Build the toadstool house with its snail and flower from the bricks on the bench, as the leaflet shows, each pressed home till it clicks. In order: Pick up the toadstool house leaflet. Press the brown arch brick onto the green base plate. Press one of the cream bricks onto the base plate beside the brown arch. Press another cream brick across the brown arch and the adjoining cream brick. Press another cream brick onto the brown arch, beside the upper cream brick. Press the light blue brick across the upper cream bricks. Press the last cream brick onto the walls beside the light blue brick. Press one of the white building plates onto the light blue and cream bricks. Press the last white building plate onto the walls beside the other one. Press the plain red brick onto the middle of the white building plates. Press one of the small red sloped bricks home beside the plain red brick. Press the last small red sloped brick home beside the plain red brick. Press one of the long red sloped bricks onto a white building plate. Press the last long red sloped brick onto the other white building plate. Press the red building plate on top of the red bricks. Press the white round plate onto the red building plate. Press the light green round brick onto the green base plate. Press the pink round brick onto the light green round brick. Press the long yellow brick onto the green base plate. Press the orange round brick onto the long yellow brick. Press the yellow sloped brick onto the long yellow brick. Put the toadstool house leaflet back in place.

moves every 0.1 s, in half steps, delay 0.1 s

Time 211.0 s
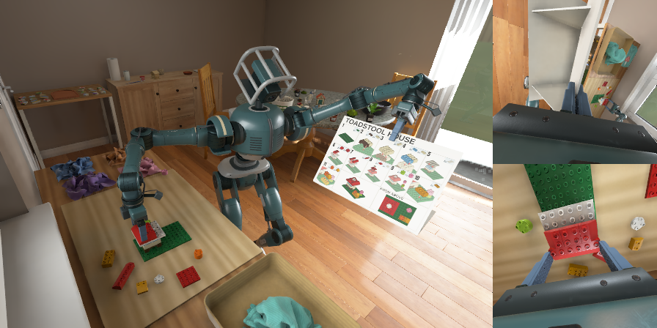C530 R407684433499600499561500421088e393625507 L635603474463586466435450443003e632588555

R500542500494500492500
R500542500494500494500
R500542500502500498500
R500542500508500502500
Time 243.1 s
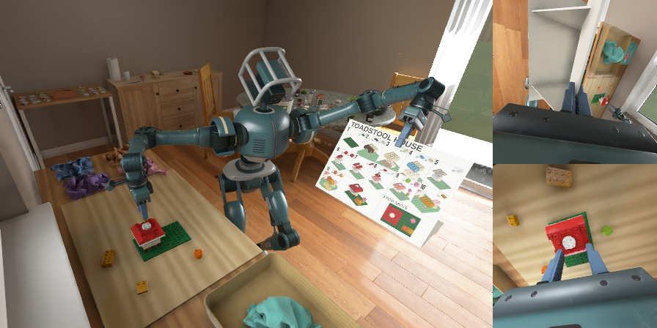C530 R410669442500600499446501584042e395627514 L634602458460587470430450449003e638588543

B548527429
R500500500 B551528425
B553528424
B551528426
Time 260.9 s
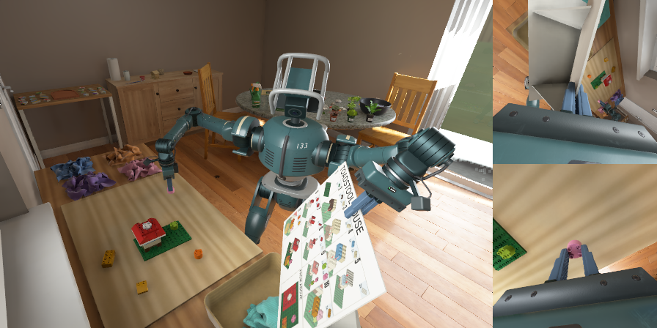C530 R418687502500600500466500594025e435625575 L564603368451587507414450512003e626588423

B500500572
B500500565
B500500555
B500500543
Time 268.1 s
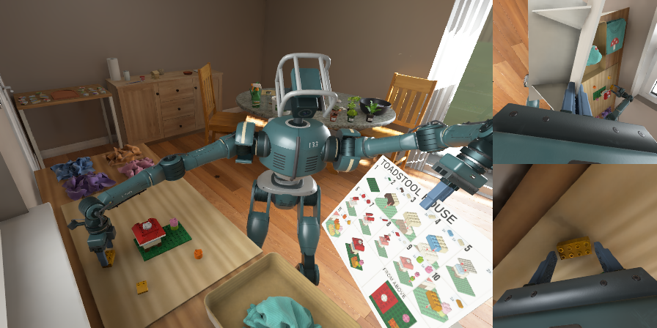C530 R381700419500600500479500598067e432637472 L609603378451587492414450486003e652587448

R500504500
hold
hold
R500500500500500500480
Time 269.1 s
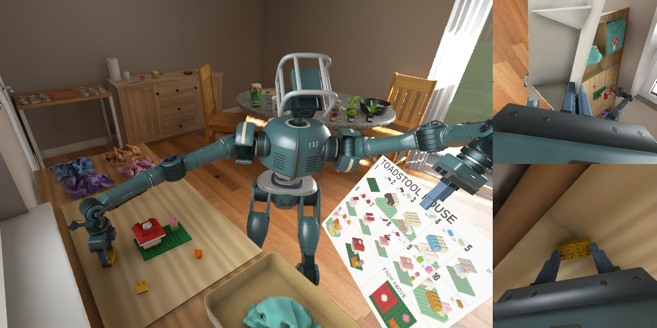C530 R381701418500600500479500598057e433638472 L609603378451587492414450486003e652587448

R500460502
R504428504500502500500
R514408506500506500500
R530402515500516500500
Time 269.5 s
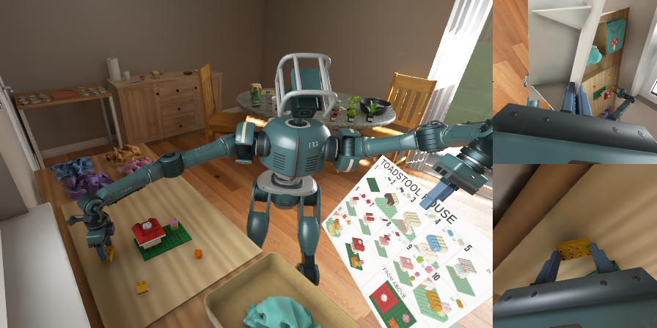C530 R381691419500600500480500598057e429632478 L609603378451587492414450486003e652587448

R547410523500526500500
R567428534500536500500
R585450544500546498500
R597468550500552498500
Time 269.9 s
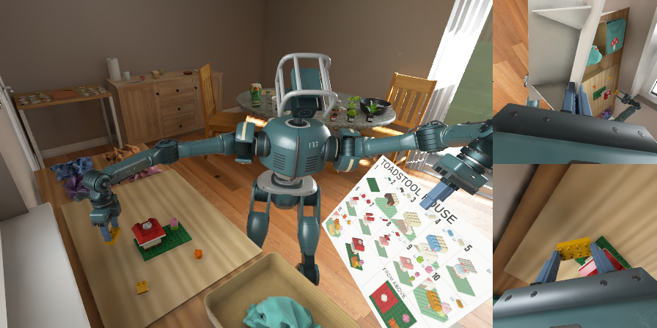C530 R390674423499600500497500600057e423629491 L609603378451587492414450486003e652587448

R601480552500554498500
R603486551500556498500
R605488551500556498500
R603492551500556498500
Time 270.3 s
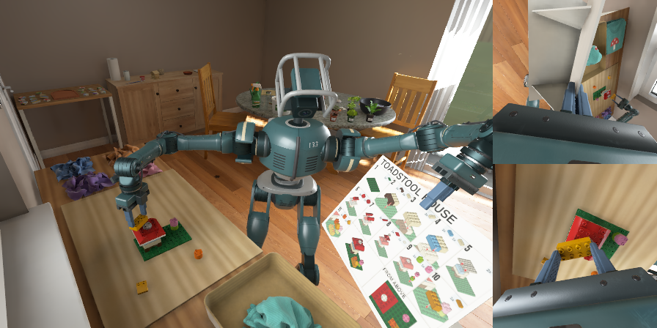C530 R411669434499600499535501594057e420628508 L609603378451587492414450486003e652587448

R603500551502556498500
R593532544502550496500
R579572538500542498500
R555596527500532498500
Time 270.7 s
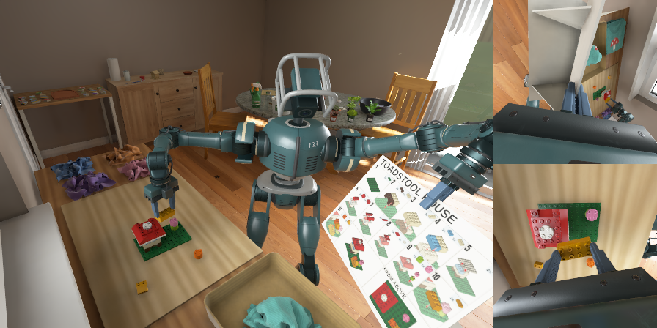C530 R432670445499600500568501573057e420627518 L609603378451587492414450486003e652587448

R534602517500518498500
R516588506500508498500
R506564502500504500500
R502538500
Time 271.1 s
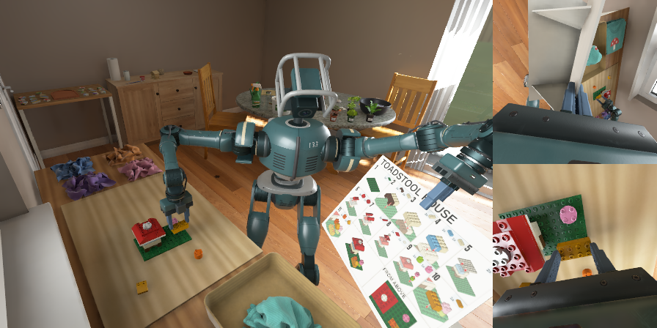C530 R440690449500600500579500562057e421627521 L609603378451587492414450486003e652587448

R500522500
R500510500
R500506500
hold
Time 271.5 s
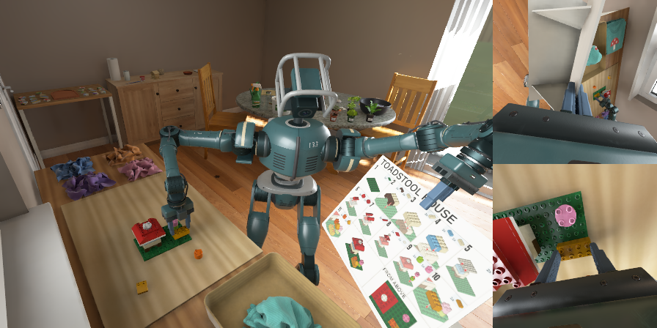C530 R440696449500600500579500561057e420627520 L609603378451587492414450486003e652587448

hold
hold
R498508502498500498500
R498514502498502498500
R500514500498502498500
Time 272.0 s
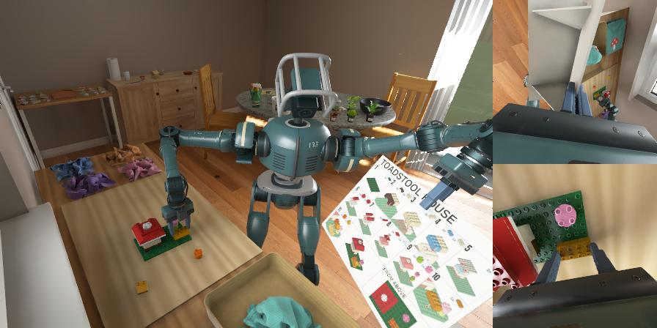C530 R440697449500600500579500561057e420627520 L609603378451587492414450486003e652587448

R502510498
R502506500
R500504504
R498504502
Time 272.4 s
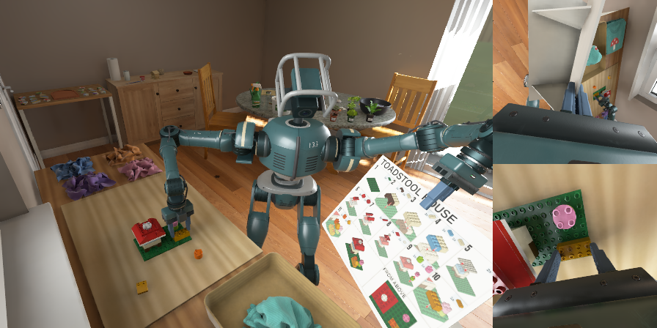C530 R440699449501600499580500560057e420627521 L609603378451587492414450486003e652587448

R498508500
R498518500
R500528502
R500534502
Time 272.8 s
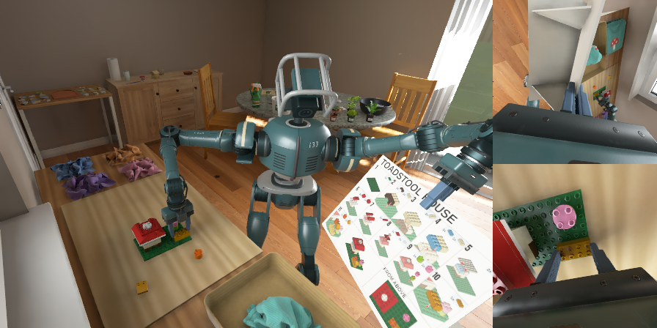C530 R440699449501600499580500560057e420627520 L609603378451587492415450486003e652587448

R500532502
R500532502
hold
hold
R500516502
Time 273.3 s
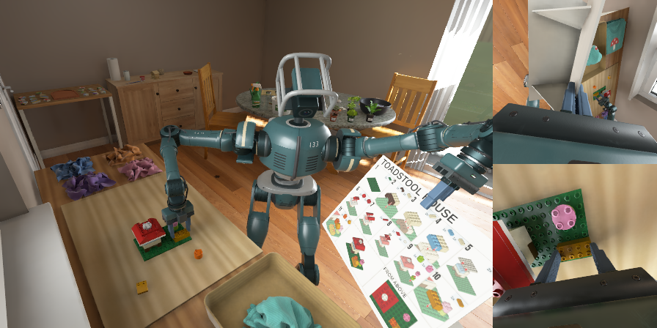C530 R440700449501600498580500560057e420627520 L609603378451587492415450486003e652588448

R500502502502500500510
R500498502
hold
hold
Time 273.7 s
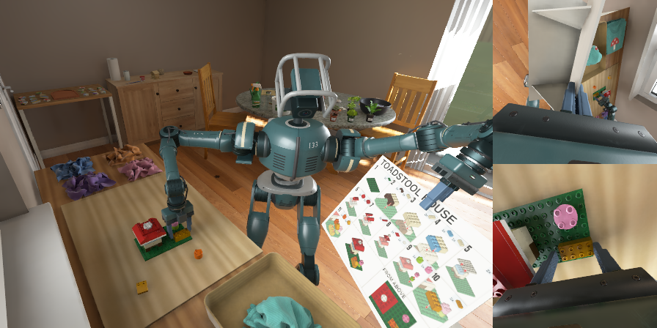C530 R440700449501600499580500560067e420627520 L609603378451587492414450486003e652588448

hold
hold
R500482500
R502462496500502500500
R518448480500512500500
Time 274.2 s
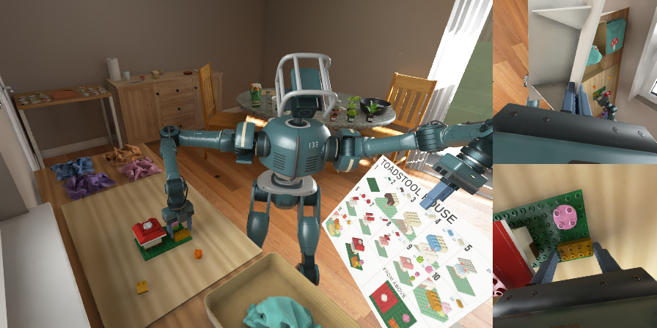C530 R440698449501600499580500560067e420627521 L609603378451587492414450486003e652587448

R539450459500526500474
R558470437500540500500
R568494426502548500500
R568510428502546500500
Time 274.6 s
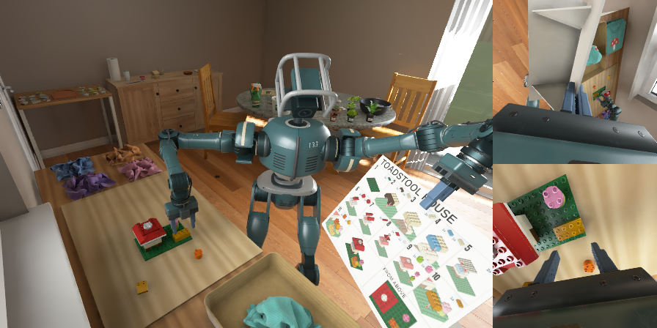C530 R448689441501600499589500545056e420629512 L609603378451587492414450486003e652587448

R558518437500542502500
R541522455500532502500
R527524473500520500500
R512520486e504502484
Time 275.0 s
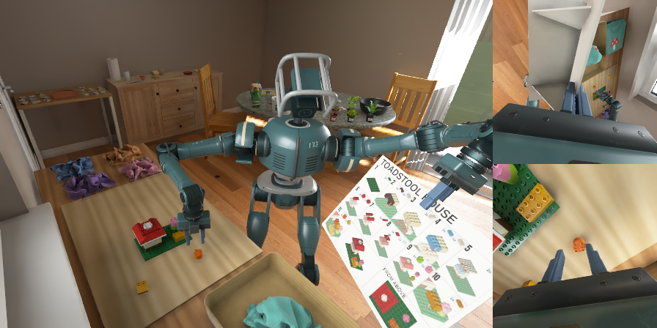C530 R460692428500600500599500517041e423635494 L609603378451587492414450486003e652587448

R504514496
R500506500
R500504500500500500500
R500502500
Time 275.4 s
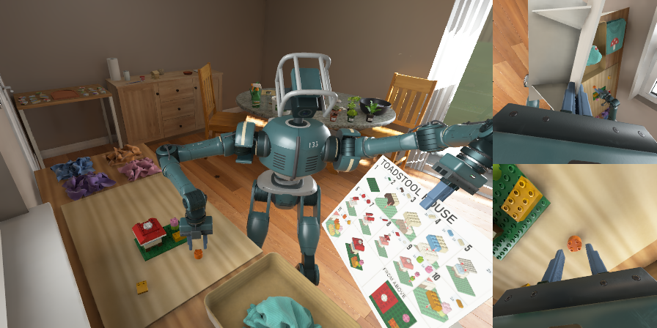C530 R462695426500600500599500514041e424636492 L609603378451587492414450486003e652587448

R500502500
hold
hold
R500512502
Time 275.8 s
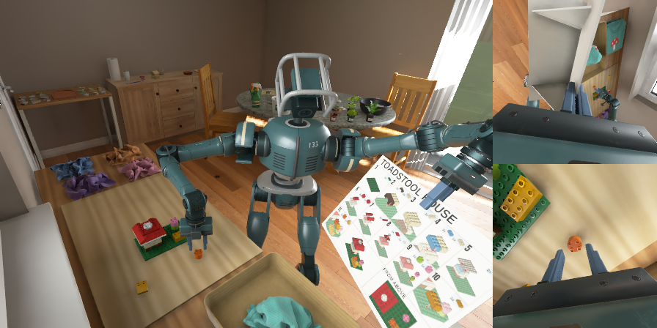C530 R461695426500600500599500513041e424636491 L609603378451587492414450486003e652587448

R500524504500498500500
R498526504
R498520500500498500493
R500514500500500500500
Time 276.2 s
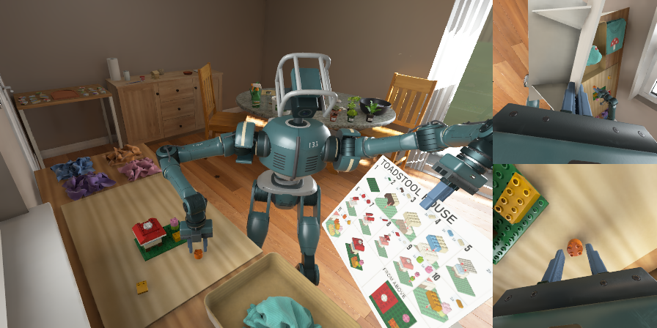C530 R461700427500600500599500514041e424637492 L609603378451587492414450486003e652587448

R502510500
hold
hold
R500500500500500500480
